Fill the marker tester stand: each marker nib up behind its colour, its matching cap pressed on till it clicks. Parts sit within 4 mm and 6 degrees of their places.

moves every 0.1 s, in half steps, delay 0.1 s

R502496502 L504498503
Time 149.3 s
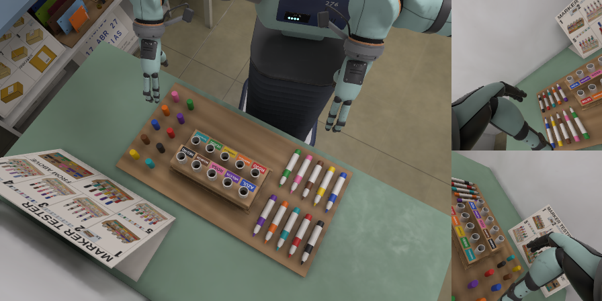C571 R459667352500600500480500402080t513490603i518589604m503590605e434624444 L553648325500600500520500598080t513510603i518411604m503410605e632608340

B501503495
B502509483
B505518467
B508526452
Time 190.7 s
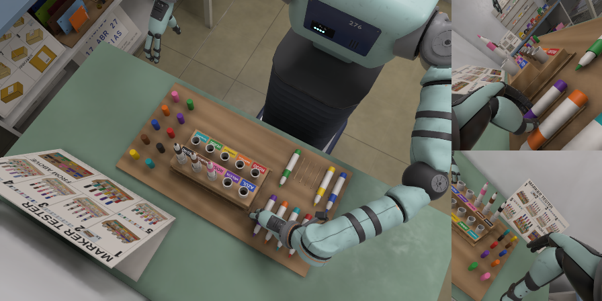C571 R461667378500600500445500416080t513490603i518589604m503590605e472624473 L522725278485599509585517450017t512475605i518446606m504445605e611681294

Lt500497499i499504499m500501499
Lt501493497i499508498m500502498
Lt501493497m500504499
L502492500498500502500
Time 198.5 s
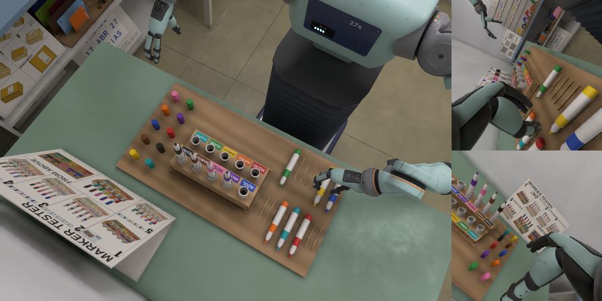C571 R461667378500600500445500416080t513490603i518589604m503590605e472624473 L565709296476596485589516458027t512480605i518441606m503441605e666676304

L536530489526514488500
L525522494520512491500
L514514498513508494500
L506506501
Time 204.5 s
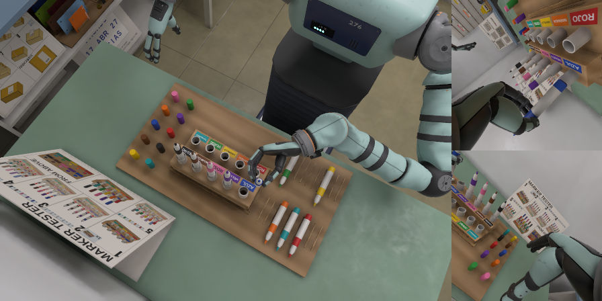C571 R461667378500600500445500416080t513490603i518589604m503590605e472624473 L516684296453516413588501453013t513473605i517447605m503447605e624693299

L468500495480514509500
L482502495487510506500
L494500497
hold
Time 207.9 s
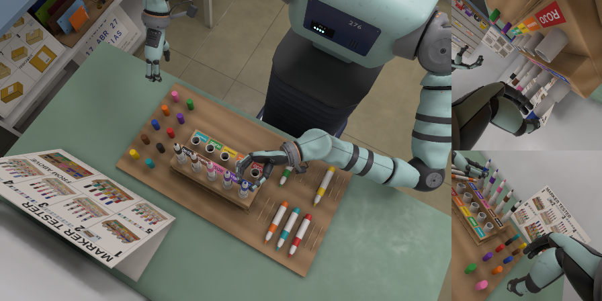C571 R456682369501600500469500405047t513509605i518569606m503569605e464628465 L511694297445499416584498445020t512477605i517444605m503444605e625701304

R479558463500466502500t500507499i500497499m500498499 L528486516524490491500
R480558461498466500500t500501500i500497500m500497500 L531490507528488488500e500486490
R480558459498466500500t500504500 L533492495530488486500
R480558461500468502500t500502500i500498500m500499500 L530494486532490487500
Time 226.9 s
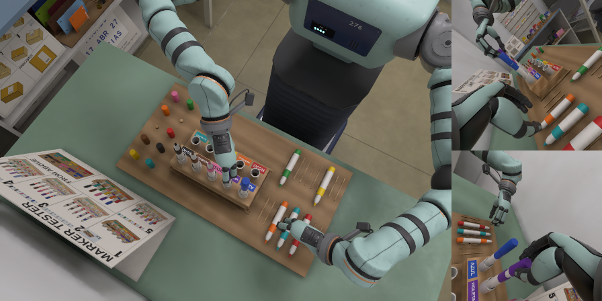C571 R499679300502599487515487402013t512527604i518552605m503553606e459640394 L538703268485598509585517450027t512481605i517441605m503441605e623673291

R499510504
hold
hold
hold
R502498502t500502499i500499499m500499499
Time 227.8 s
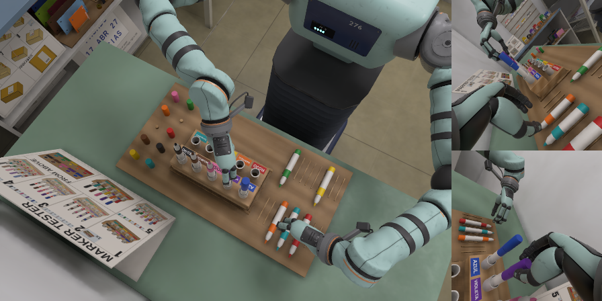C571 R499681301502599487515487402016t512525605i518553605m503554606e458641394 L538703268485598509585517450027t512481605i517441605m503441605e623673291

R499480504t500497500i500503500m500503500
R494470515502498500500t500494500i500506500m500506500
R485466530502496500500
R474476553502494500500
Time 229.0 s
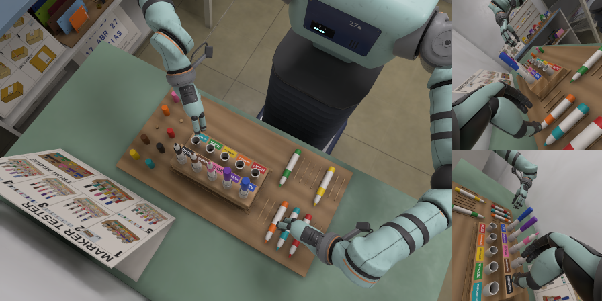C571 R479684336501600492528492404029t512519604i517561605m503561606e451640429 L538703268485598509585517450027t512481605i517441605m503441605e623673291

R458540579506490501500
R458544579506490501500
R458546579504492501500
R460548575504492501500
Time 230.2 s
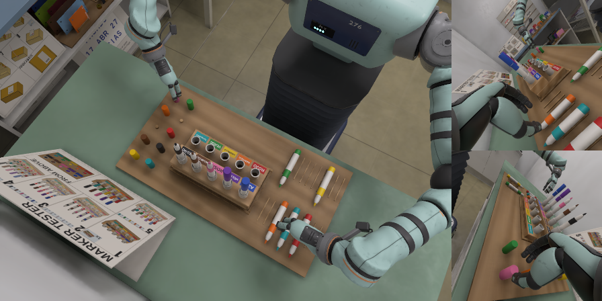C571 R458712373501600500544499410029t512519604i517561605m503561606e458637458 L538703269485599509585517450027t512481605i517441605m503441605e623673291

hold
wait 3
Re497516504
Re497524506
Re497524506
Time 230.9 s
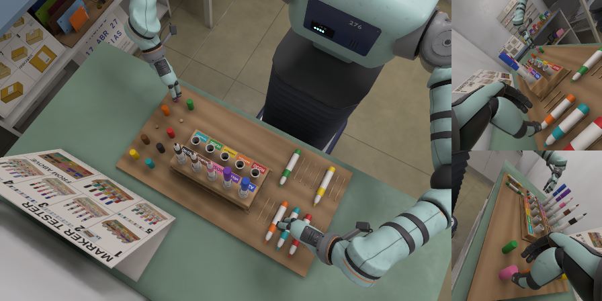C571 R459712373500600500544500410029t512519604i517561605m503561606e457639459 L538703269485599509585517450027t512481605i517441605m503441605e623673291

Re497526506
Re497536508
Re497542508
Re498552512
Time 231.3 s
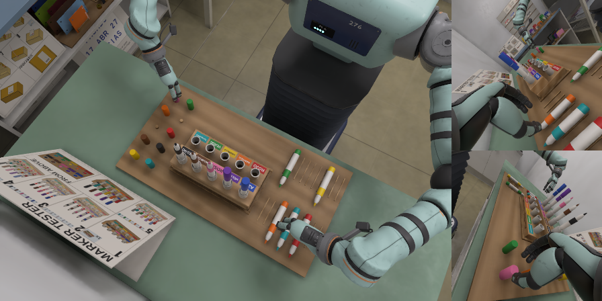C571 R459712373501600500544500410029t512519604i517561605m503561606e457644461 L538703269485599509585517450027t512481605i517441605m503441605e623673291

Re498566514
Re502582514
Re503570509
hold
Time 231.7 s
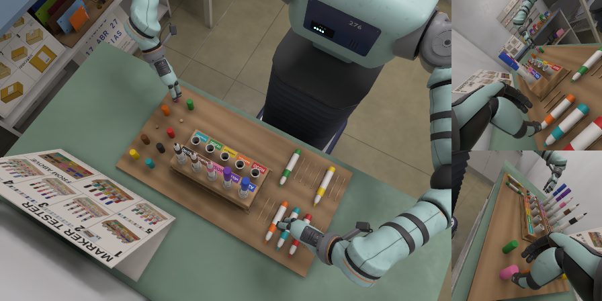C571 R458712373501600500544500410029t512519604i517561605m503561606e458657464 L538703269485599509585517450027t512481605i517441605m503441605e623673290

hold
hold
R504506501
R502518502
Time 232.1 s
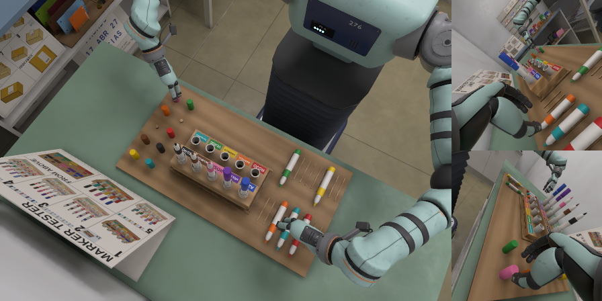C571 R458712373500600500544500410029t512519604i517561605m503561606e458660464 L538703269485599509585517450027t512481605i517441605m503441605e623673291

R502526502
R502528502500500502500
R504524503
R504516501
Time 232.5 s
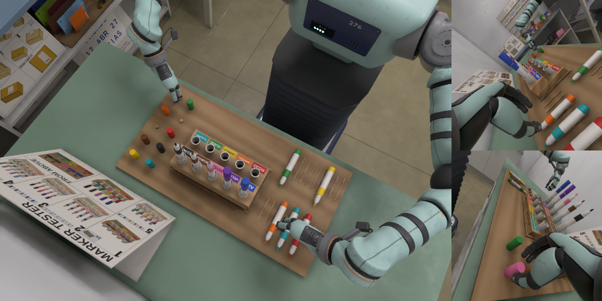C571 R458718373500600500544500410029t512519604i517561605m503561606e458664464 L538703269485599509585517450027t512481605i517441605m503441605e623673291

R502506500
hold
hold
hold
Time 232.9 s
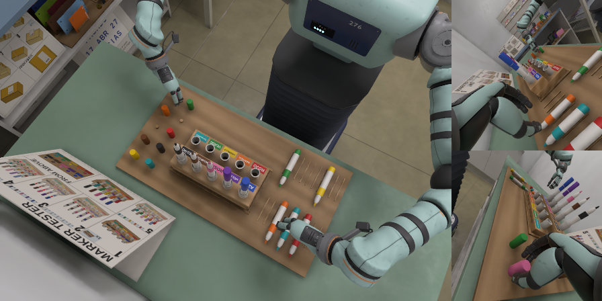C571 R458720373500600500544500410029t512519604i517561605m503561606e458666464 L538703269485599509585517450027t512481605i517441605m503441605e623673291

Rt501505500i500496500m501494500
hold
Rt500505500i500496500m500494499
Rt500504500i500496500m500494499
Rt500504500i500496500m500495500
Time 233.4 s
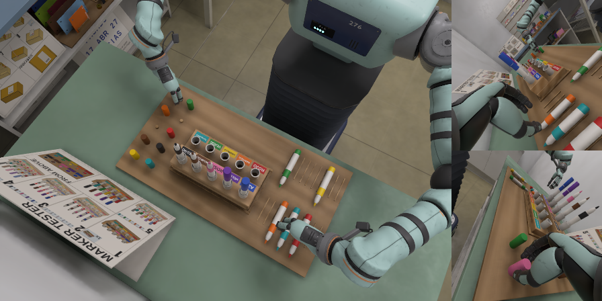C571 R458720373500600500544500410019t513523604i517557605m503555605e458666464 L538703269485599509585517450027t512481605i517441605m503441605e623673291

Rt500504500i500496500m500495500
Rt500499500i500495500m500501500
Rt500499500i500495500m500501500
Rt500505499i500499500m500498500
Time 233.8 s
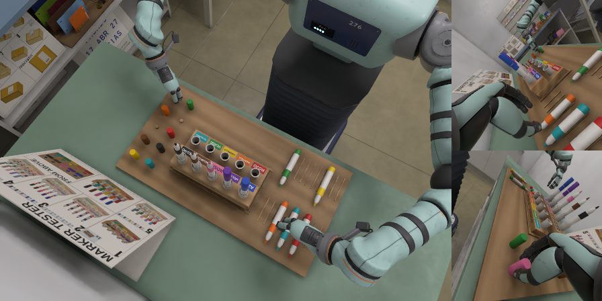C571 R459720373500600500544500410015t513524605i517552606m503552605e458666464 L538703269485599509585517450027t512481605i517441605m503441605e623673291

Rt501510498i500499499m500496499
R502492500t501508498i500500499m500497499
R502482500i500498499m500497499
R505466493500502500500t500505499i500497499
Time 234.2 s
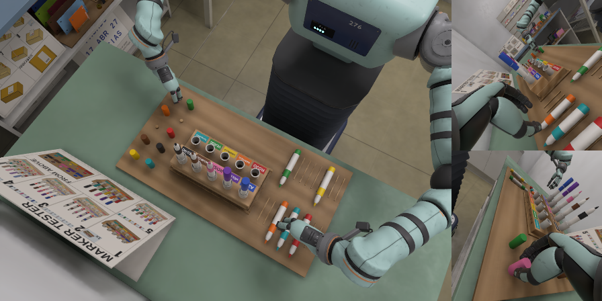C571 R458720373500600500544500410013t513526605i518553605m503551606e458666464 L538703269485599509585517450027t512481605i517441605m503441605e623673291

R511446481500504500500i500496499
R519430464500506500500
R526426449500510500500t499506498
R530426438500510500500
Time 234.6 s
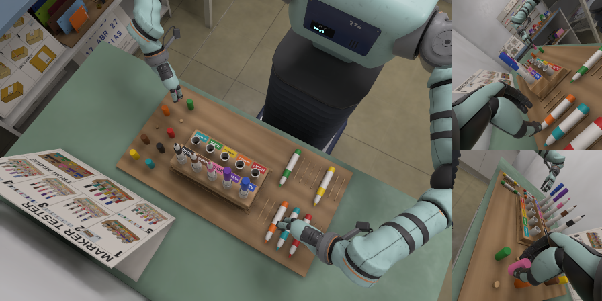C571 R461708367500600500540500408013t513526605i518553605m503551606e456661461 L538703269485599509585517450027t512481605i517441605m503441605e623673291

R532430432498510500500
R533434426498510500500t500507498
R536436424498510500500i500496499m500496498
R538438425498510500500t500508498
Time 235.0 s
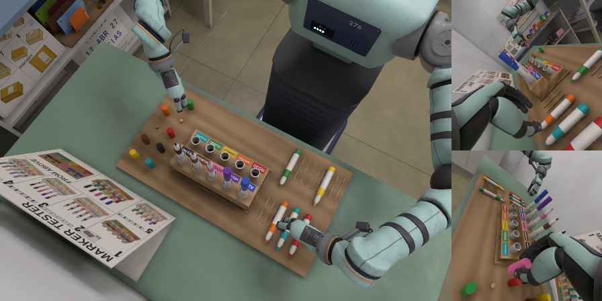C571 R468693351500600501533501406013t513526604i518553605m503551606e452660446 L538703269485599509585517450027t512481605i517441605m503441605e623673291

R538440423498510500500
R538442421498510500500
R538446421498510502500
R538450419498510500500
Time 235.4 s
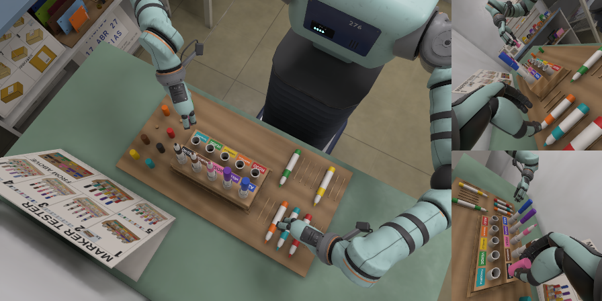C571 R476681334500600501526501403012t513526604i518552605m503551605e449659426 L538703268485599509585517450027t512481605i517441605m503441605e623673291

R539454417498510500500
R539460417498508500500
R540468419498508502500
R534478432498508502500
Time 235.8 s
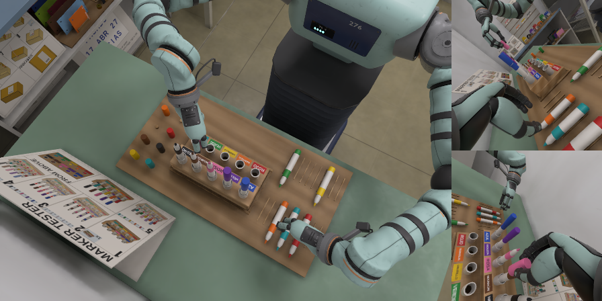C571 R484672315500600501519501402012t513526604i518552605m503551605e453654404 L538703268485599509585517450027t512481605i517441605m503441605e623673291

R523486453498506500500
R512494475
R503498492
hold
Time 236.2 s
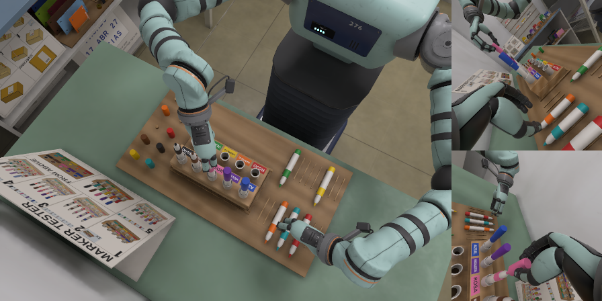C571 R489670305500600501515501401012t513526604i518552605m503551605e458652392 L538703268485598509585517450027t512481605i517441605m503441605e623673291

hold
hold
R502496502
R501498504498500500500
R499504506492500499500
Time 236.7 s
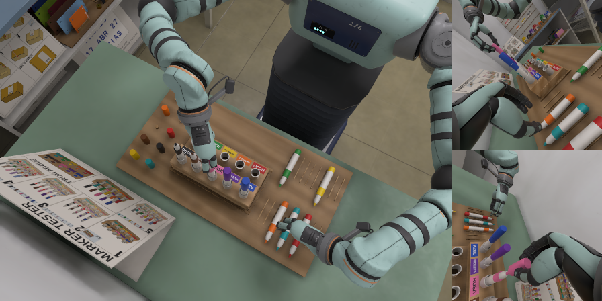C571 R489670305500600500516500401012t513526604i518552605m503551605e458652392 L538703268485598509585517450027t512481605i517441605m503441605e623673291

R497510508488500498500e494532513
R499512506490500499500
R499516504
R502526502
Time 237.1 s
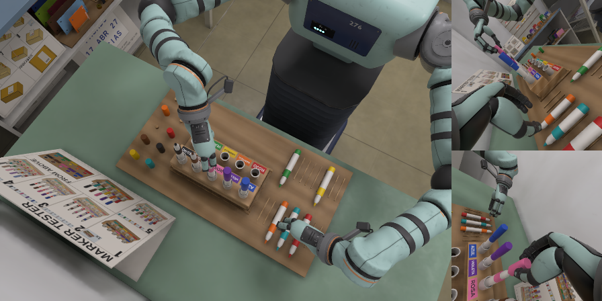C571 R488673306501600494515493401012t513526604i518552605m503551605e457657395 L538703268485599509585517450027t512481605i517441605m503441605e623673291

R502532502
R502528502
R502520502
R502508502
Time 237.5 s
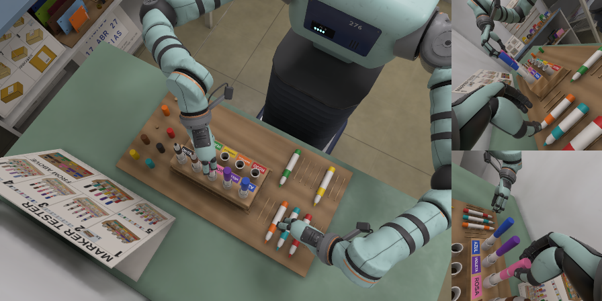C571 R488680306501600494515494401012t513526604i518552605m503551605e457661396 L538703268485598509585517450027t512481605i517441605m503441605e623673291

hold
R502498502
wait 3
R500498502t500504499i500498499m500498499
R500500502t500501500i500499500m500499500
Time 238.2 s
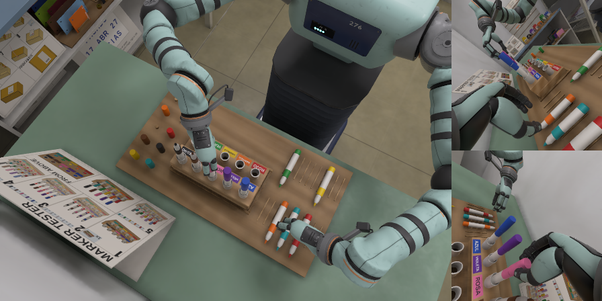C571 R488681306501600494515494401012t513526604i518552605m503551605e457662396 L538703268485599509585517450027t512481605i517441605m503441605e623673291

Rt500499500i500501500m500501500
R502496502t500498500i500502500m500502500
R502490502t500498500i500503500m500503500
R501480506t500497500i500503500m500503500
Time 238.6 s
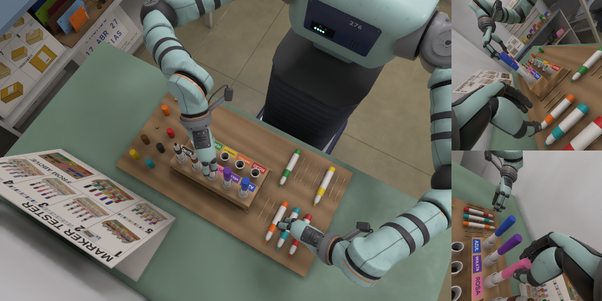C571 R488681306501600494515494401016t513524605i518554605m503552605e457662396 L538703268485599509585517450027t512481605i517441605m503441605e623673291

R501470518t500494500i500506500m500508500
R499464534
R487476557502500500500
R475494575m501502500
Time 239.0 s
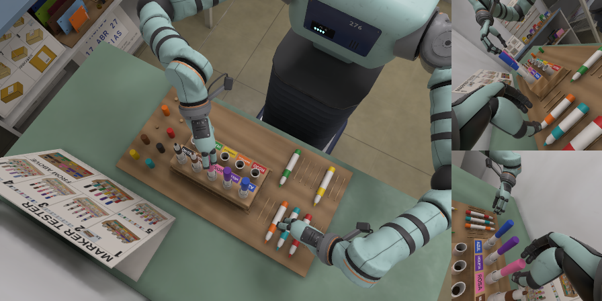C571 R488675311501600494515494401028t513519605i518560605m503560605e455658399 L538703268485598509585517450027t512481605i517441605m503441605e623673291

R462512579502500500500
R450528577504500501500
R443538570
R438544562
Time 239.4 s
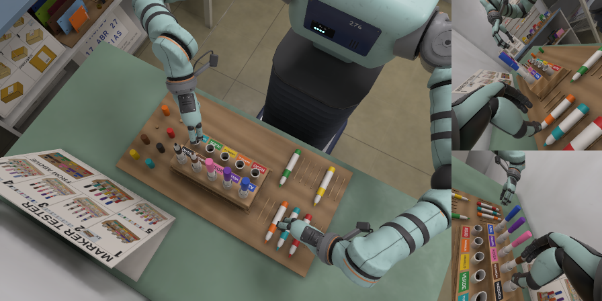C571 R479679328500600495515495401030t513518605i518560605m504561605e450658416 L538703269485598509585517450027t512481605i517441605m503441605e623673291

R435550555504498501500
R434552549
R431554540504500501500e503526545
R427556531
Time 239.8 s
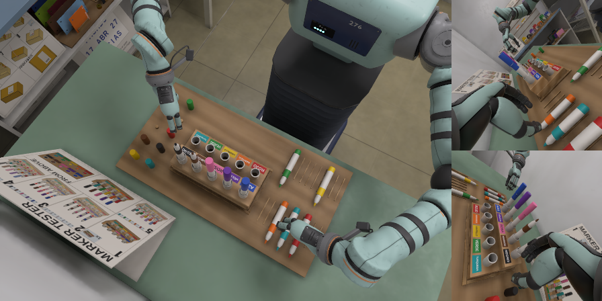C571 R464691339500600497516497401030t513518605i518560605m504561605e450661433 L538703269485599509585517450027t512481605i517441605m503441605e623673291

R427558517
R426558505504500501500
R430554492
R438548481
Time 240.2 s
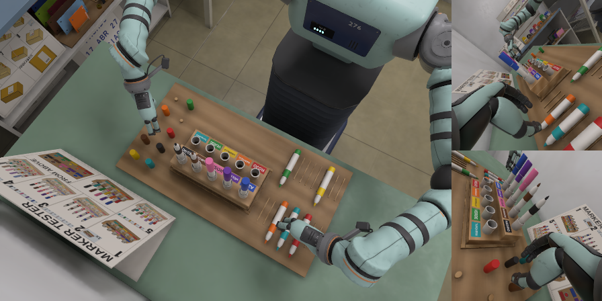C571 R447704342501600499516499401030t513518605i518560605m504561605e451668437 L538703269485599509585517450027t512481605i517441605m503441605e623673290

R457536479
R474520484502500502500
R489506490
hold
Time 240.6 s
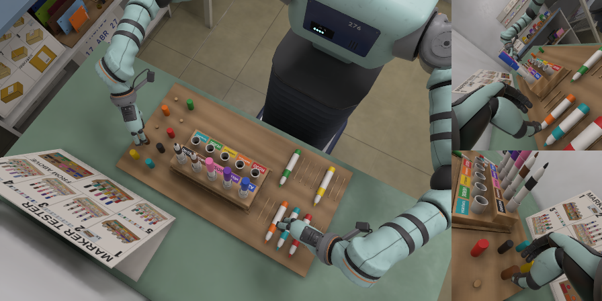C571 R438712338501600500517500401030t513518605i518560605m504561605e451674431 L538703268485599509585517450027t512481605i517441605m503441605e623673290

hold
hold
R502508502
R502518502
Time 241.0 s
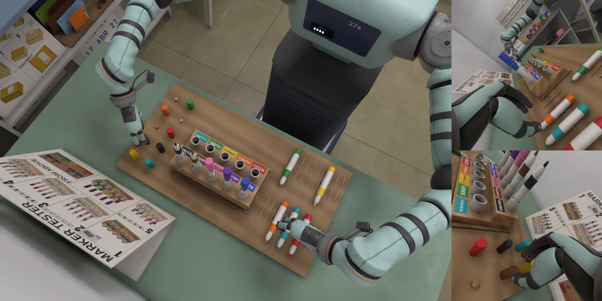C571 R438712337500600500517500401030t513518605i518560605m504561605e451674430 L538703269485599509585517450027t512481605i517441605m503441605e623673290

R502526500
R502528500
R502524502500502502500
R502516502
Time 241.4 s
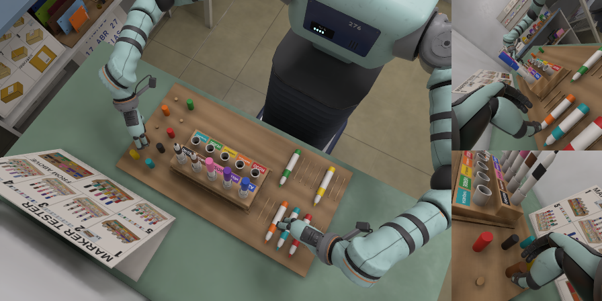C571 R438719337500600500516500401030t513518605i518560605m504561605e452677430 L538703269485599509585517450027t512481605i517441605m503441605e623673290

R502506500
hold
hold
Rt500504500i500498500m500497500
Rt500506500i500496500m500495500
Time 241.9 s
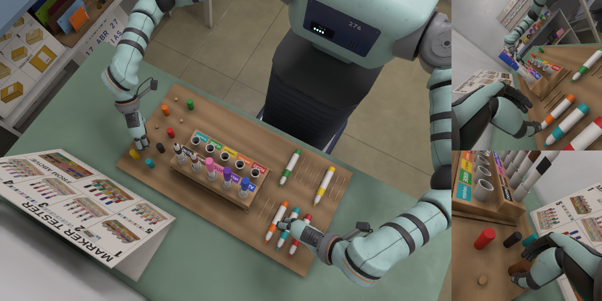C571 R438720337500600500516500401030t513518605i518560605m504561605e453678430 L538703268485599509585517450027t512481605i517441605m503441605e623673290

Ri500496500m500495500
Rt500505500i500496500m500494500
Rt500504500i500496500m500494500
Rt500504500i500496500m500494500
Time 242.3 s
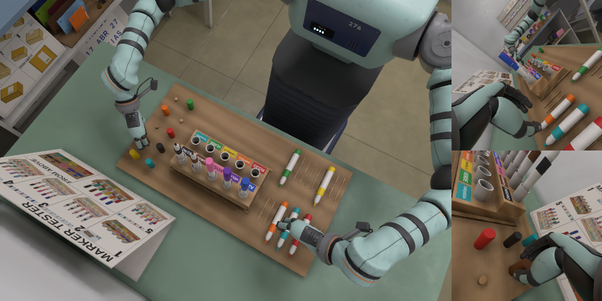C571 R438720337500600500516500401018t513524605i518556605m504554606e453678430 L538703269485599509585517450027t512481605i517441605m503441605e623673290

Rt500501500i500496500m500499500
Rt500500499i500495500
Ri500495500
Rt500506499i499499500m500496499
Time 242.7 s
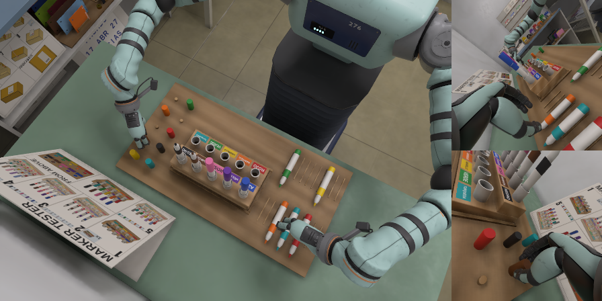C571 R438720337500600500516500401015t513524605i518551606m504553606e453678430 L538703269485599509585517450027t512481605i517441605m503441605e623673290

Rt501508499i499499499
R504488503t501507499i499500499m500497499
R507478505
R517460511i500498499
